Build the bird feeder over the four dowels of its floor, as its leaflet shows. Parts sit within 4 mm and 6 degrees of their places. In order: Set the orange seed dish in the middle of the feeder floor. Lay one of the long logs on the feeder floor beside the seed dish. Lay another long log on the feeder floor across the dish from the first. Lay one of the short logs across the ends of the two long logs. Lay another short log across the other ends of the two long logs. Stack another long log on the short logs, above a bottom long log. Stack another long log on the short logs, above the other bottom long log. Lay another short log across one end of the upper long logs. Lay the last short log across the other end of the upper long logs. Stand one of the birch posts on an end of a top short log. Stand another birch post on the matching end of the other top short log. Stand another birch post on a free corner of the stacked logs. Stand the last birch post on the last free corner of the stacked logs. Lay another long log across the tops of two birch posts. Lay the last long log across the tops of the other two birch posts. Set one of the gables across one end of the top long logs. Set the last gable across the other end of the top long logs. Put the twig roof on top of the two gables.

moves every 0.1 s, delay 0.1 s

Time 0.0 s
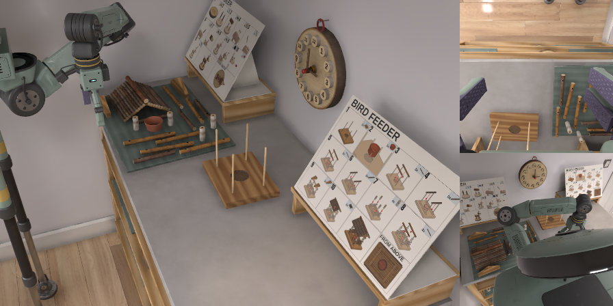C535 R409677550500600500462500592120e410644636

hold
B501498500
B502492500
B505483500
B507475500
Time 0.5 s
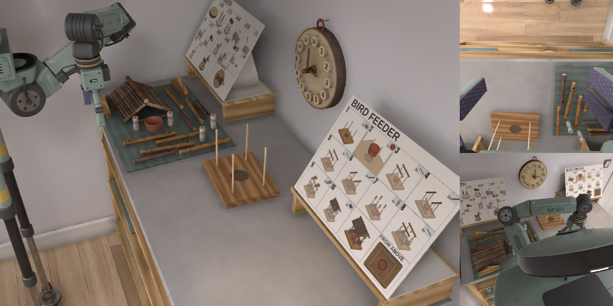C535 R410677549500600500462500592120e411644635

B509469500
B510464500
B511461500
B511460500
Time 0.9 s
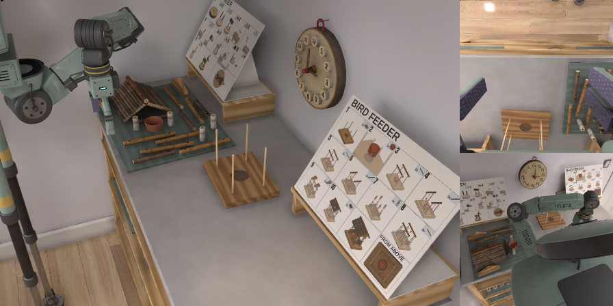C535 R418677538500600500462500592120e419644625

B511462500
B511464500
B509469500
B507475500
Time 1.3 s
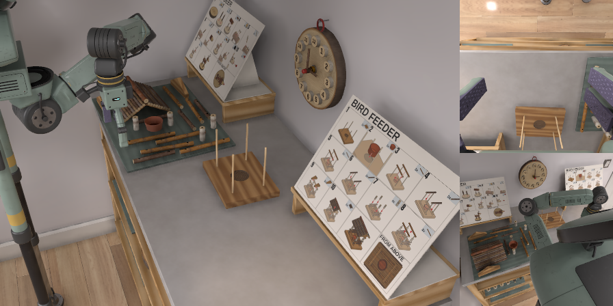C535 R429677525500600500462500592120e429644612

B505483500
B503491500
hold
hold
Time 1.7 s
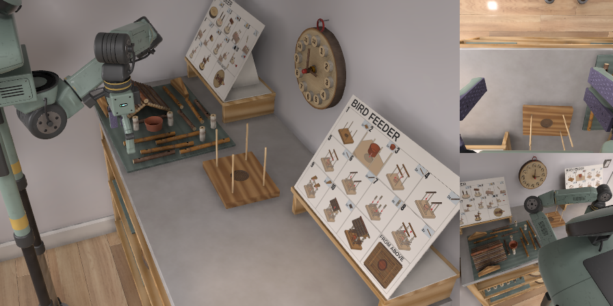C535 R433677519500600500462500592120e434644605

hold
hold
R500501501
R500502505500497500500
R500504512500494500500
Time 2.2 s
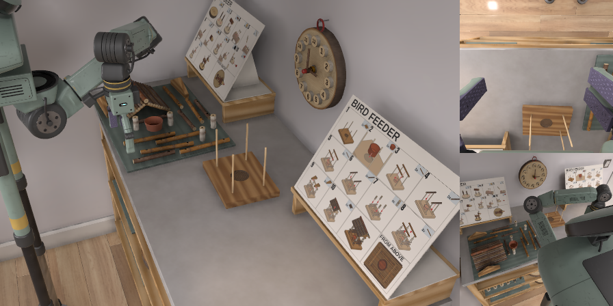C535 R433677520500600500462500592120e434644606

R500509522500489500500
R500512531500485500462
R500514536500482500500
R500514537500481500500
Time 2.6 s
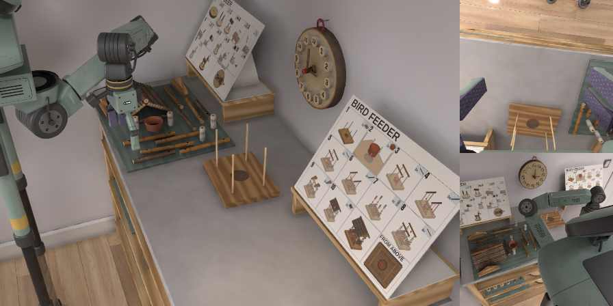C535 R433681528500600500449500586119e429647614

R500515538501481500500
R500515537501481500500
R500514536500481500500
R500514537500481501500e464511529
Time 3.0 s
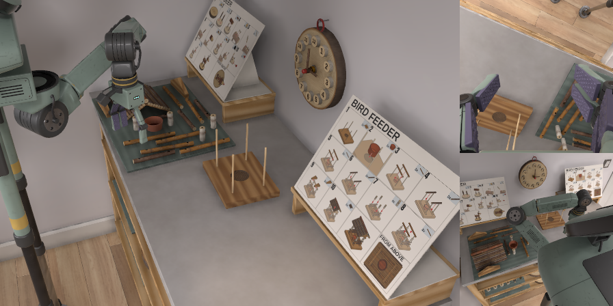C535 R433687544501600500427500568089e417652629

R500515538501481501500e454500527
R500515538501481500500e450497524
R500514537501481500500e455504521
R501514537500481500500e460512519
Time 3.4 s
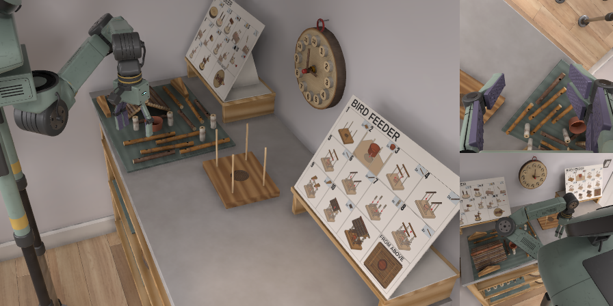C535 R433693559500600500411500546082e399654640

R501515537500482500500e459509515
R500514537500482500500e452497510
R499515537501481500500e454497507
R500515537501481500500e460504506
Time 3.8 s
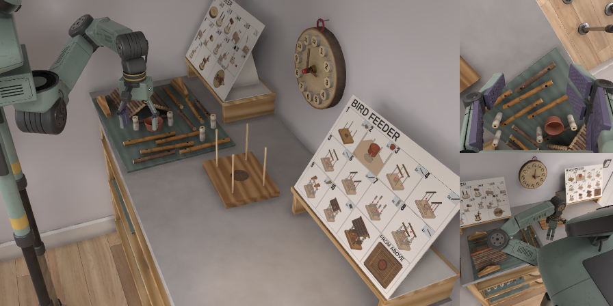C535 R433699575500600499402500520082e381657647

R500514537500481500500
R501514538500481500500
R500514537501481500500
R500515536501481500500
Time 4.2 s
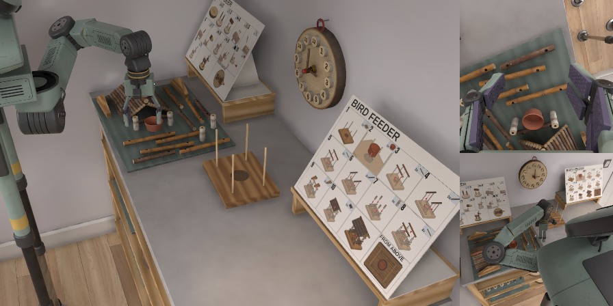C535 R433705591500600499400500492082e365661649

R500515537501481500500
R500514537501482500500
R501514538501481500500
R500515537501481499500
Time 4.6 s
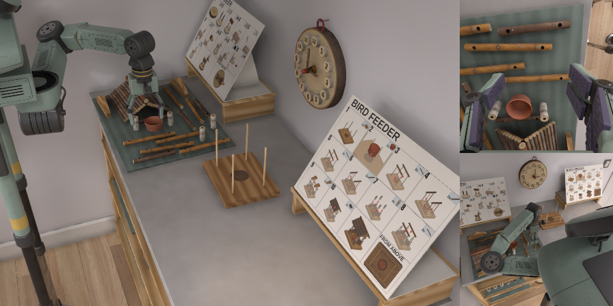C535 R432712606499600500406499466082e354665649

R500515537501481499500
R500515538500481500500
R501514537500481500500
R500514535501482500500
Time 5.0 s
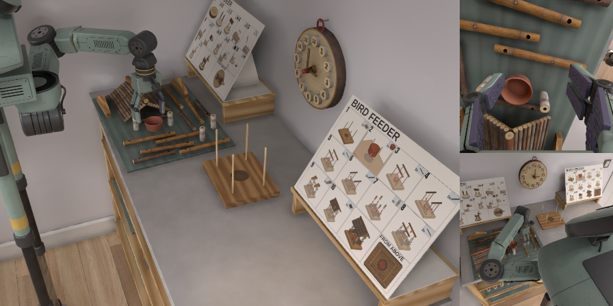C535 R432718622500600500419500441082e347668649

R500512532501484500500
R500510526501487500500
R500507518501491500500
R500504510500494500500
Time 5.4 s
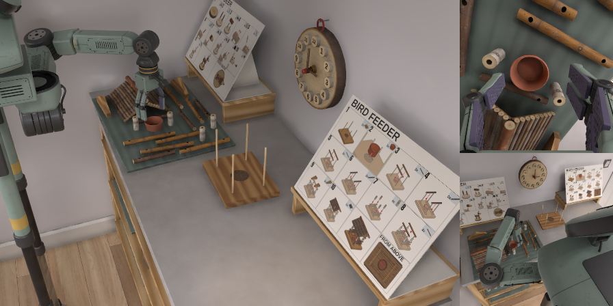C535 R432723635500600500435499424082e344670648

R500502505
hold
hold
hold
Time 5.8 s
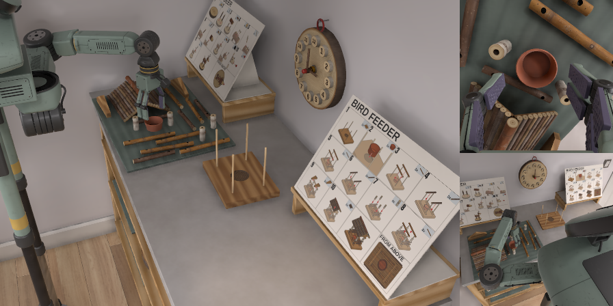C535 R432724638500600499439499421082e343671648

R500506499501500499500
R501514499
R500520499
R500521500
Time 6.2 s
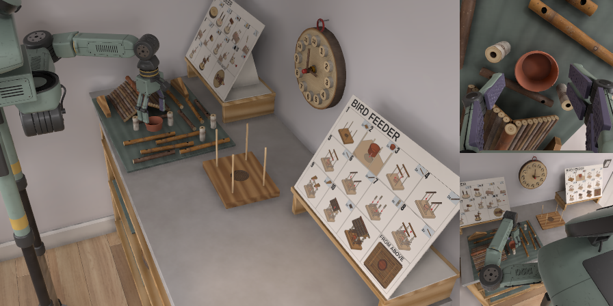C535 R433728638500600500439501421082e343672648

R500516500
R500510500
R500504500
R500502500
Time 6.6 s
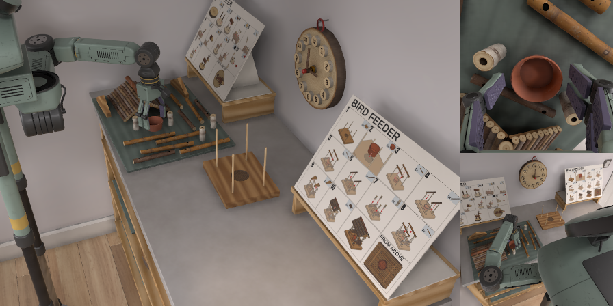C535 R433734638500600500439500421082e342675649

hold
R500500500500500500478
R500500500
R500501500
hold
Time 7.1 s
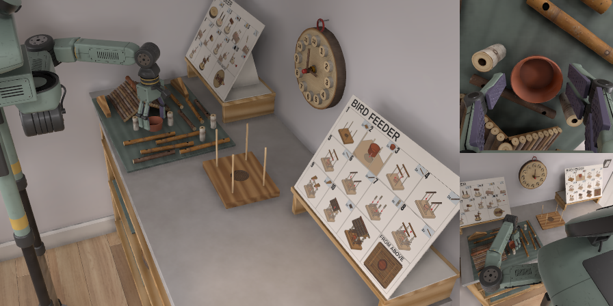C535 R433734638500600500439501421077e342675649

hold
hold
hold
R500500500500500500495
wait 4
R500492500
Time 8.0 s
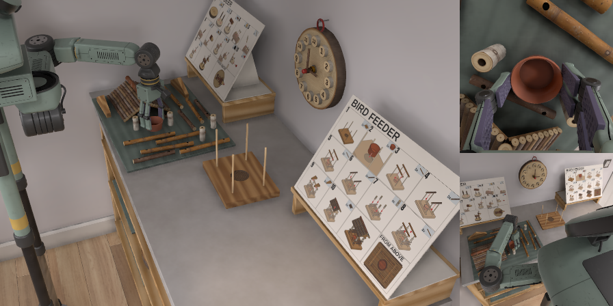C535 R433735638500600500439501421063e342676649

R500481500
R500465500
R502454498
R510450490500497500500
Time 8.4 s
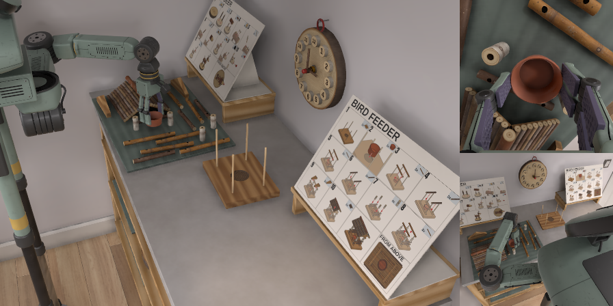C535 R432727638501600501439501421063e342672648

R519456481500493501500
R528467472500489501500
R535477466500486500500
R538482462500485500500
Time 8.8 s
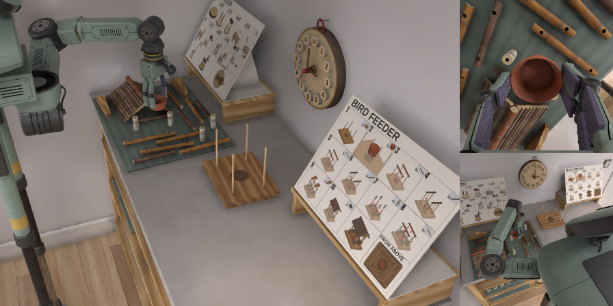C535 R440709631500600501447500415063e352660648

R538483461500486499500
R538483461500486499500
R538483462500485499500e549489492
R538483462499485500500e552496491
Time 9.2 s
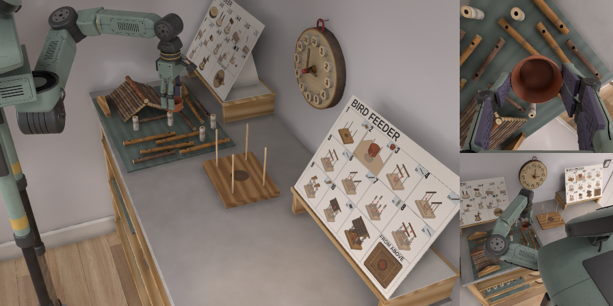C535 R455701615500600501466501406063e371650645

R538483462499485500500e550493486
R538483461500485499500e548489481
R537483462501486499500e548496481
R538483462500485499500e549497477
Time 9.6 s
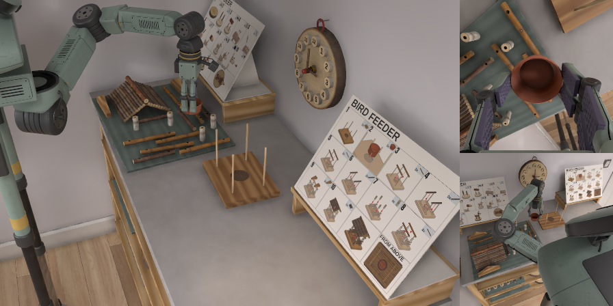C535 R471694599499600500487500401063e392647640

R538484462500485499500e544492472
R539483461500485499500
R538485462500486499500e542496468
R538495462500486499500e543507469
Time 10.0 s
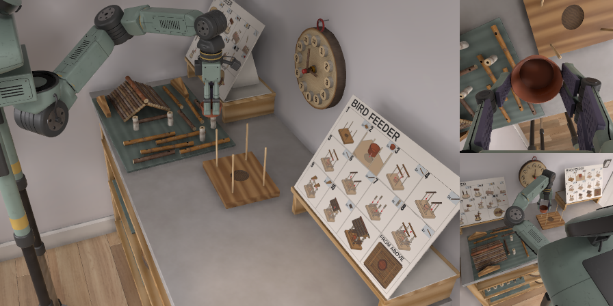C535 R487687583499600501508501400063e412644628

R535509465500486499500e539511471
R526529474500489499500
R517545484500494499500
R510554491500496499500
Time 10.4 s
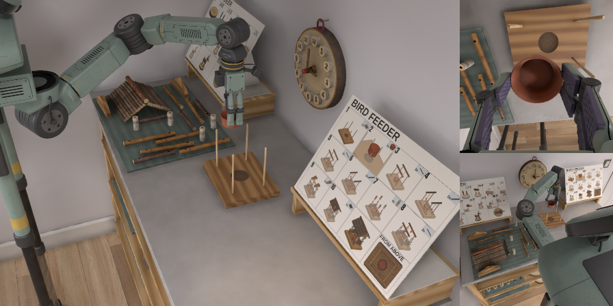C535 R502690569499600501527501404063e428648617

R508556492500497500500
R507550493500497500500
R506544494
R505535496500498499500
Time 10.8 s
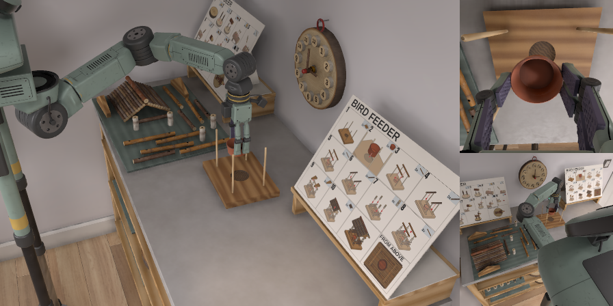C535 R506712565499600501532501405063e432657617

R504529496
R503521496499499500500
R502515497
R501507499500499500500
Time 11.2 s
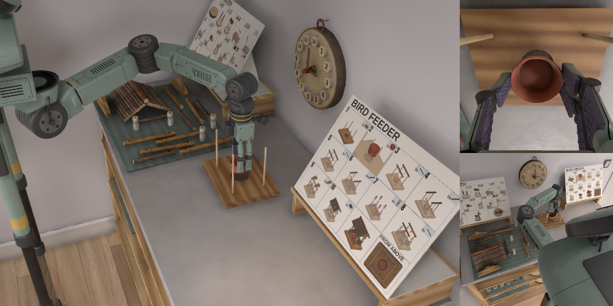C535 R507725563499600500534501406063e435663617

hold
hold
hold
hold
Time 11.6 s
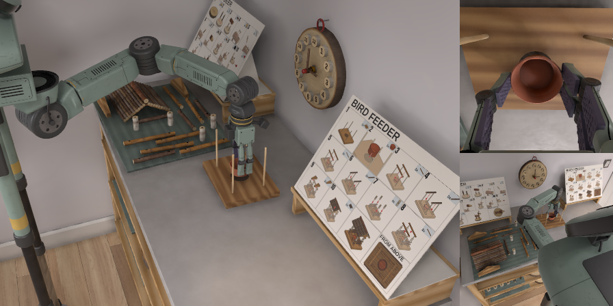C535 R508727563499600500535501406063e435664617

hold
R500499501
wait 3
R500504500
R500508501
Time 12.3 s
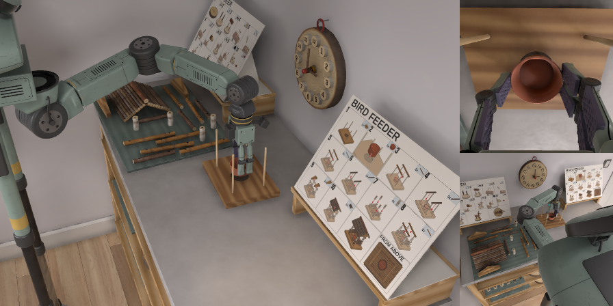C535 R508727563499600500535501406063e435664617

R499511501
R499511500
R500509500
R501507500
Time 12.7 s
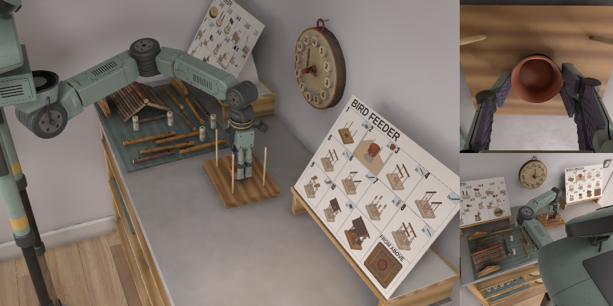C535 R507731564499600500535501406063e435666617

R500504500
hold
R500500500
hold
R500500500500500500512
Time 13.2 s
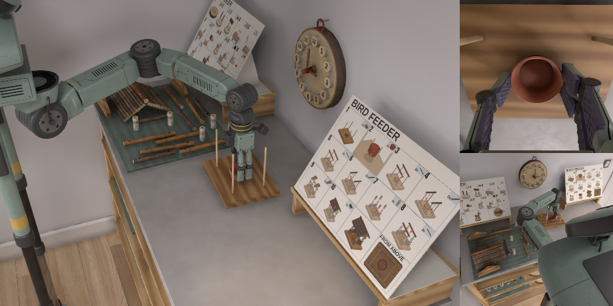C535 R507733564499600500535501406063e435667617

hold
hold
hold
R500499500
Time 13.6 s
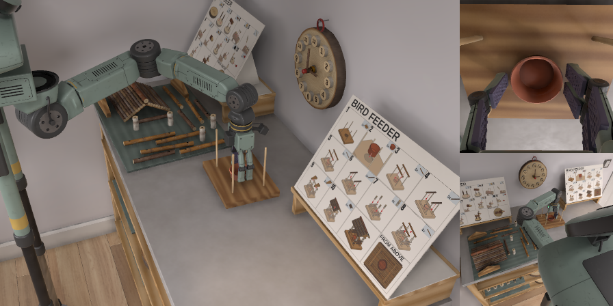C535 R507733564499600500535501406075e435667617

R500491500
R500481501
R499465503
R498453506
